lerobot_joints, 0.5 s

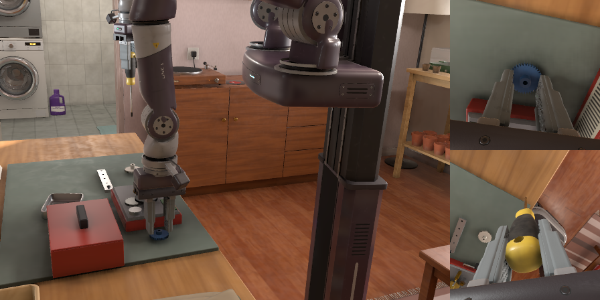R joints 18 29 17 93 0 41 -164, 462 -320 1124, 1 0 -100, -57 -82 -1, 32. L joints 15 61 18 106 -4 -5 -85, 366 270 880, 1 0 -100, 96 28 1, 28. Torso joints 880. Base. Camera 352 1134 1331, -13 -94 -31, -99 12 4
{"right_j1.pos": 18.3, "right_j2.pos": 28.5, "right_j3.pos": 17.2, "right_j4.pos": 93.0, "right_j5.pos": 0.4, "right_j6.pos": 40.7, "right_j7.pos": -163.7, "right_grip.pos": 34, "left_j1.pos": 15.2, "left_j2.pos": 61.0, "left_j3.pos": 18.0, "left_j4.pos": 105.9, "left_j5.pos": -4.1, "left_j6.pos": -5.5, "left_j7.pos": -85.1, "left_grip.pos": 30, "t1.pos": 880.2, "forward.pos": 0.0, "left.pos": 0.0, "turn_left.pos": 0.0}

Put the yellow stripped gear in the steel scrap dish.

{"right_j1.pos": 18.3, "right_j2.pos": 28.6, "right_j3.pos": 17.2, "right_j4.pos": 93.0, "right_j5.pos": 0.4, "right_j6.pos": 40.8, "right_j7.pos": -163.7, "right_grip.pos": 0, "left_j1.pos": 10.6, "left_j2.pos": 52.0, "left_j3.pos": 14.7, "left_j4.pos": 114.7, "left_j5.pos": -8.0, "left_j6.pos": -2.0, "left_j7.pos": -76.6, "left_grip.pos": 30, "t1.pos": 880.1, "forward.pos": 0.0, "left.pos": 0.0, "turn_left.pos": 0.0}
